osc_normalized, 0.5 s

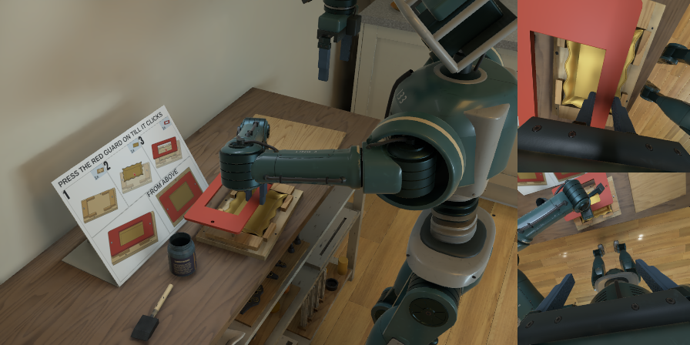R 288 18 500, 0 0 -100, 0 -100 0, 110. L 461 64 98, -1 0 -100, -99 -11 1, 30. Base. Camera -108 1074 999, 40 -71 -58, -87 -49 0

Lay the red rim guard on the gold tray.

[0.000, 0.000, 0.000, 0.000, 0.000, 0.000, -1.00, -0.066, 0.068, -0.088, 0.000, 0.000, 0.000, 1.00, 0.000, 0.000, 0.000]
